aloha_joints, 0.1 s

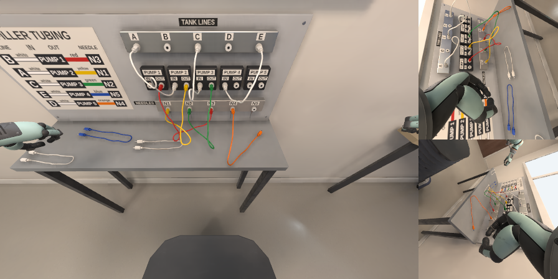R joints -3 76 54 113 150 -114 -23, 345 -438 1150, 45 -12 -88, 26 97 0, 0, tips 15 31 91, 16 48 92, 6 37 63. L joints -5 67 47 135 112 -103 5, 360 414 1091, 38 37 -85, -71 71 0, 0, tips 15 -31 90, 16 -48 91, 6 -37 63. Torso joints 247. Base. Head 0 43. Camera 136 1 1369, 64 0 -77, 0 -100 0
[-0.087, 1.171, 0.818, 2.364, 1.950, -1.790, 0.089, 0.00, 0.015, -0.031, 0.090, 0.016, -0.048, 0.091, 0.006, -0.037, 0.063, -0.052, 1.319, 0.935, 1.969, 2.622, -1.996, -0.407, 0.00, 0.015, 0.031, 0.091, 0.016, 0.048, 0.092, 0.006, 0.037, 0.063, 0.247, 0.000, 0.000, 0.000, 0.000, 0.749]

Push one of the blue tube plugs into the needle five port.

[-0.086, 1.174, 0.815, 2.366, 1.948, -1.788, 0.093, 0.00, 0.015, -0.031, 0.090, 0.016, -0.048, 0.091, 0.006, -0.037, 0.063, -0.052, 1.317, 0.933, 1.965, 2.621, -1.997, -0.410, 0.00, 0.015, 0.031, 0.091, 0.016, 0.048, 0.092, 0.005, 0.037, 0.062, 0.247, 0.000, 0.055, 0.000, 0.000, 0.749]
